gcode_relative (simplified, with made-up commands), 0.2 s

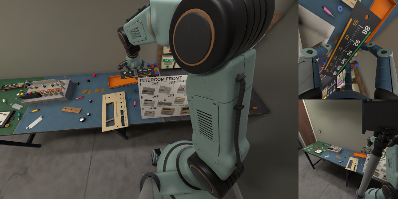R 519 250 245, 20 2 -98, 98 8 20, 72, tips 0 -46 147, 37 22 146, -37 22 146. Base. Head -5 60. Camera 35 204 713, 50 -4 -87, -9 -100 0

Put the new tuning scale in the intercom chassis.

G91 G1 X0.0 Y0.0 Z0.0 A0.0 B0.0 C0.0 S57.6
M100 (base) 0.0 28.4 0.1
